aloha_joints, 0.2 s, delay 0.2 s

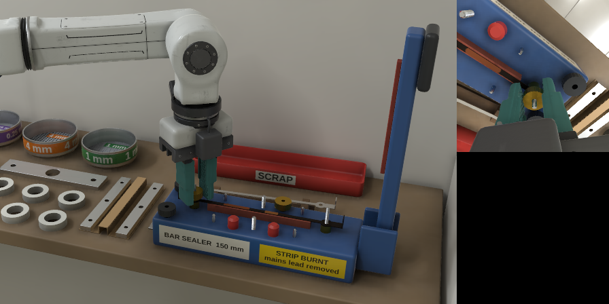R joints -10 83 88 84 -83 -91 69, 768 -295 79, 0 0 -100, -61 79 0, 23. Torso joints 304. Camera -92 -416 618, 88 8 -48, 10 -99 3
[-0.180, 1.445, 1.530, 1.463, -1.441, -1.594, 1.209, 0.25, 0.304]

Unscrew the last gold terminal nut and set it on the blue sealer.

[-0.167, 1.428, 1.506, 1.438, -1.418, -1.614, 0.322, 0.20, 0.304]
